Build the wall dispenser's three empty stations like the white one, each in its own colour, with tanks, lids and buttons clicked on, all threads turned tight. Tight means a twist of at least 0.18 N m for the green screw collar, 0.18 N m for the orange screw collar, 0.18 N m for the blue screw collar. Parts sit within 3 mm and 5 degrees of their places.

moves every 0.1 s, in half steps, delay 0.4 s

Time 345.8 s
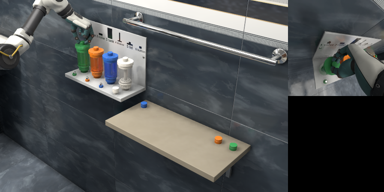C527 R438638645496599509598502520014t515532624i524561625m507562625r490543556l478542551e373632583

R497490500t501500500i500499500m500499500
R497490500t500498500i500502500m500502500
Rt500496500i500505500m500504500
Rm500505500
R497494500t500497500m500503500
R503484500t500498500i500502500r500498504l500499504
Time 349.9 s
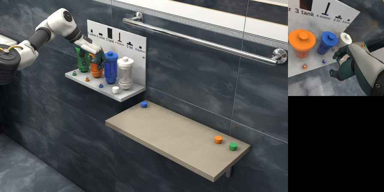C527 R456650599499600509600500509035t515522624i524572626m506572625r490541566l479539560e396612519

hold
hold
hold
hold
R500496503
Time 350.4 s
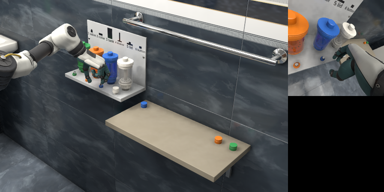C527 R458660596499600509600500508035t515522624i524572626m506572625r490541566l479539560e393617519

hold
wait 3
B500498500
B499494500
B498490500
B497485500
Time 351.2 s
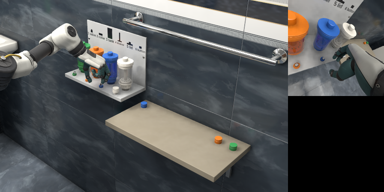C527 R458660596499600509600500508035t515522624i524572626m506572625r490541566l479539560e393618519

B497481500
B496477500
B496474500
B495470500
B494467500
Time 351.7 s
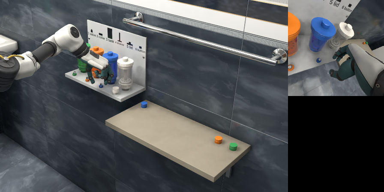C527 R462660593499600509600500508035t515522624i524572626m506572625r490541566l479539560e396618517

B494464500
B493462500
B493460500
B493457500
B492456500
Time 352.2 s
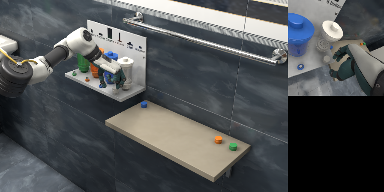C527 R476660584499600509600500508035t515522624i524572626m506572625r490541566l479539560e408618508

B492455500
B492454500
B492452500
B492453500
B492454500
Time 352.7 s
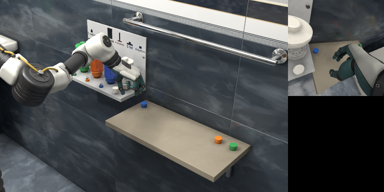C527 R495661570499600509600500508035t515522624i524572626m506572625r490541566l479539560e427618495

B492454500
B492455500
B493457500
B493459500
B493461500
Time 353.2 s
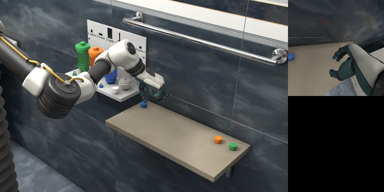C527 R516660555499600509600500508035t515522624i524572626m506572625r490541566l479539560e448618480

B494463500
B495467500
B495470500
B495473500
B496477500
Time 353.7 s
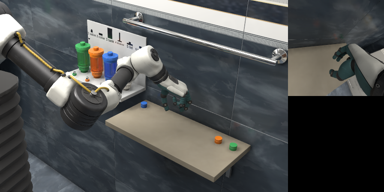C527 R534660542499600509600500508035t515522624i524572626m506572625r490541566l479539560e467618466

B496481500
B497485500
B498489500
B499493500
hold
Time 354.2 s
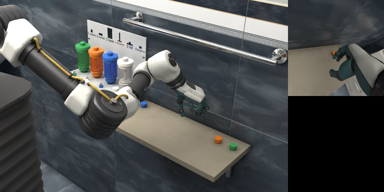C527 R547660533499600509600500508035t515522624i524572626m506572625r490541566l479539560e480618457

hold
hold
R522510503
R552526505
R577544509500502500500
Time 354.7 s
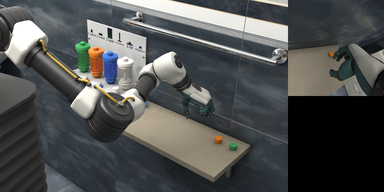C527 R550660530499600509600500508035t515522624i524572626m506572625r490541566l479539560e484618453

R590550512
R580546512
R560534509
R531516504
hold
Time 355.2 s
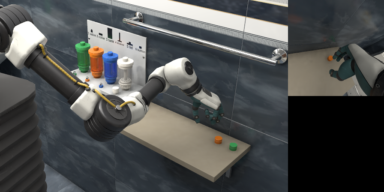C527 R561667531499600509600501507035t515522624i524572626m506572625r490541566l479539560e483624462

hold
hold
hold
hold
R497514500
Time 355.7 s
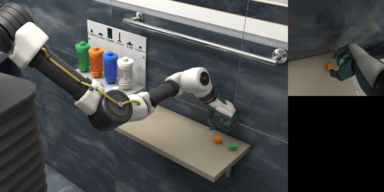C527 R572673533499600508600500507035t515522624i524572626m506572625r490541566l479539560e483627477

R499532498
R499546498
R499544498
R497534500
R497520500
hold
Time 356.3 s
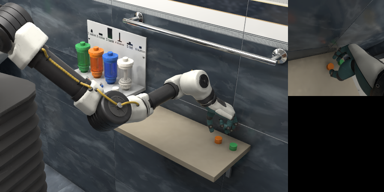C527 R572676533499600508600500507035t515522624i524572626m506572625r490541566l479539560e482628478

hold
hold
Rt500505500i500494500m500495500
hold
R497498500i500494500m500495500
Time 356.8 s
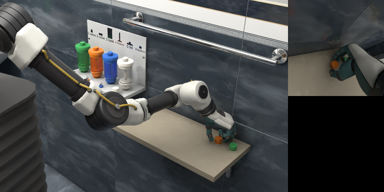C527 R572684533499600508600500507035t515522624i524572626m506572625r490541566l479539560e480630481

Rt500504500i500494500m500495500
Rt500504500m500495500
hold
Ri499498499m500499499
Rt500508498i499496498m500497498r500500498l500501498
Rt501512496i499494498m500495497r500500497l500500497
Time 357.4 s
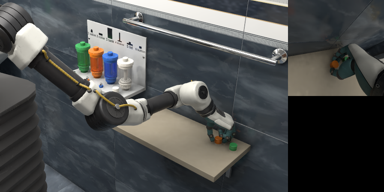C527 R572685533499600508600500507023t515527624i524565626m506566626r490541566l479539560e480630481

Rt501513496l501500497
Ri499493498m500494498r500500497l501500497
Rt501512497r500500497
Rl500500498
Rr500500497l500500498
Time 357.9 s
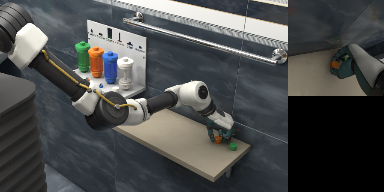C527 R572685533499600508600500507019t515529624i524562625m506564625r490541565l479539558e480630481

hold
Rr500500497l500501498
hold
R496494498
Rr499501498l500501499
hold
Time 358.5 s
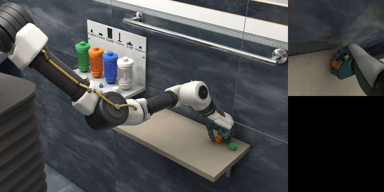C527 R572685533499600508600500507019t515529624i524562625m506563625r490540559l479539554e480630481

hold
R483478501500506500500
R465460504500512500500r500502499l500501499
R440448511500522500500
R417448516500530500500
R399452520500536500500
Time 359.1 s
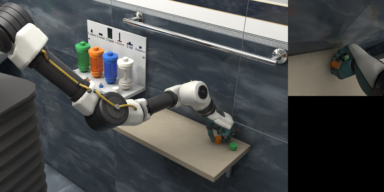C527 R572684533499600509600500507019t515529624i524562625m506563625r490541557l478541552e480630481

R390454521500540500500
R390458521501540502500
R395460520500540503500
R409464517498534501500
R431472515498526501500
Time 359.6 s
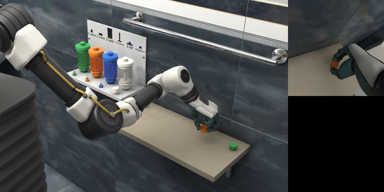C527 R556674536502600509599499487019t515529624i524562625m506563625r490543556l478542551e475634475

R459484509
hold
R497496500
hold
hold
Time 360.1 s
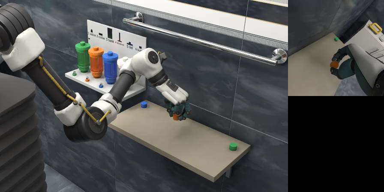C527 R534665540504600508591499458019t515529624i524562625m506563625r490543556l478542551e464643484

hold
hold
R498498501
hold
hold
hold
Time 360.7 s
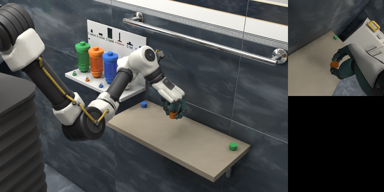C527 R532665540504600508590500456019t515529624i524562625m506563625r490543556l478542551e463643485

B500502500
B501508500
B503517500
B505527500
R492494506 B506536500
B507545500
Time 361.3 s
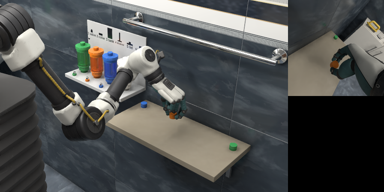C527 R532665541504600508590500456019t515529624i524562625m506563625r490543556l478542551e463643485

B508551500
B509557500
B510562500
B511565500
B511567500
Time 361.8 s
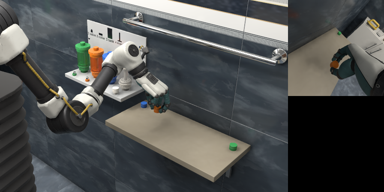C527 R516665552504600508590500457019t515529624i524562625m506563625r490543556l478542551e449644495

B511568500
B511568500
B511565500
B511564500
B510559500
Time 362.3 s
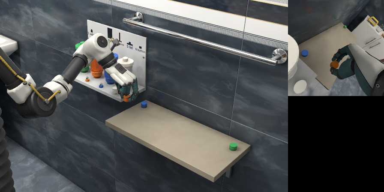C527 R490665570504600508590500457019t515529624i524562625m506563625r490543556l478542551e421643515

B508553500
B507546500
B506538500
B505529500
B504520500
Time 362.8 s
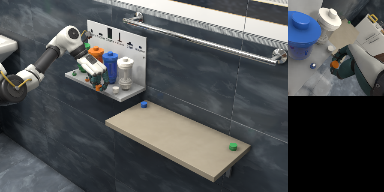C527 R459665592504600508590500456019t515529624i524562625m506563625r490543556l478542551e393643535

B502511499
hold
hold
hold
hold
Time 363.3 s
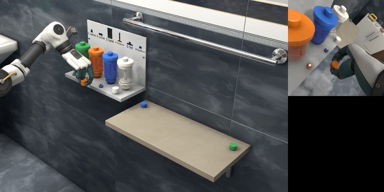C527 R445665602504600508590500456019t515529624i524562625m506563625r490543556l478542551e377643546

hold
hold
Rt502513497i499494499
hold
hold
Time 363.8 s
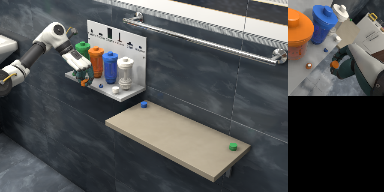C527 R445665601504600508590500456019t515529624i524562625m506563625r490543556l478542551e376643547

hold
hold
R497490525
R498484550499500498500
R497482578498500497500
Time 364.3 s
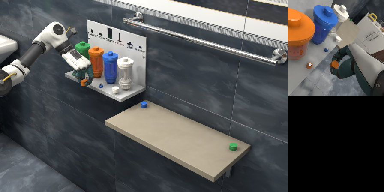C527 R445665602504600508590500456019t516529624i524562626m506564625r490543556l478542551e376643547

R497484585496500498500
R498492572496500498500
R498500547
R499502521
hold
